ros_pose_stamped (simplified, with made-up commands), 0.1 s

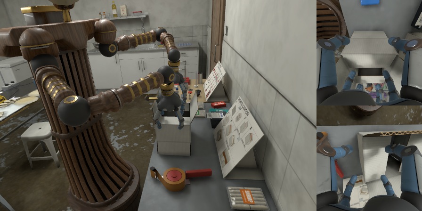R 642 3 1002, -7 25 -97, 47 86 19, 129, tips 0 -76 179, 74 0 179, -1 73 179, -75 0 178. L 565 249 1000, 9 -24 -97, 47 87 -18, 148, tips 0 85 179, 86 0 179, 1 -83 179, -83 1 179. Base. Camera 1046 -855 1544, -44 79 -43, 89 45 -7
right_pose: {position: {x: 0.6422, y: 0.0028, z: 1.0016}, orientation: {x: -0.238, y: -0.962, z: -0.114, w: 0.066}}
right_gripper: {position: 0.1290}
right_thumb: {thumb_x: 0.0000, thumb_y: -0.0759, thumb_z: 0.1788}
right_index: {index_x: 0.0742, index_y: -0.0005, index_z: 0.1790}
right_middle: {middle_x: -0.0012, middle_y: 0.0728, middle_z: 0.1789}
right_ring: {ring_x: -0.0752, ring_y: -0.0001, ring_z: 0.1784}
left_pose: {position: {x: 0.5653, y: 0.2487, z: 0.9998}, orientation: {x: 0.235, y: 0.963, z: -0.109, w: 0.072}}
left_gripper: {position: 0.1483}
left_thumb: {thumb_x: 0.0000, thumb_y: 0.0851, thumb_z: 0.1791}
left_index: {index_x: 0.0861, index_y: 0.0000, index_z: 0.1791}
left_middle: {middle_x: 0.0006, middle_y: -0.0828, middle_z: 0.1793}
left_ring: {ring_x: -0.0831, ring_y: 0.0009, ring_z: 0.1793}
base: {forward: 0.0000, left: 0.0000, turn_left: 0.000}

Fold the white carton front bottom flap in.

right_pose: {position: {x: 0.6432, y: 0.0003, z: 1.0418}, orientation: {x: -0.238, y: -0.962, z: -0.113, w: 0.068}}
right_gripper: {position: 0.1082}
right_thumb: {thumb_x: 0.0000, thumb_y: -0.0636, thumb_z: 0.1788}
right_index: {index_x: 0.0647, index_y: -0.0001, index_z: 0.1790}
right_middle: {middle_x: 0.0002, middle_y: 0.0634, middle_z: 0.1789}
right_ring: {ring_x: -0.0634, ring_y: -0.0001, ring_z: 0.1784}
left_pose: {position: {x: 0.5645, y: 0.2512, z: 1.0401}, orientation: {x: 0.236, y: 0.963, z: -0.111, w: 0.070}}
left_gripper: {position: 0.1272}
left_thumb: {thumb_x: 0.0000, thumb_y: 0.0733, thumb_z: 0.1791}
left_index: {index_x: 0.0747, index_y: 0.0000, index_z: 0.1791}
left_middle: {middle_x: 0.0003, middle_y: -0.0716, middle_z: 0.1793}
left_ring: {ring_x: -0.0722, ring_y: 0.0000, ring_z: 0.1793}
base: {forward: -0.0001, left: -0.0002, turn_left: 0.000}
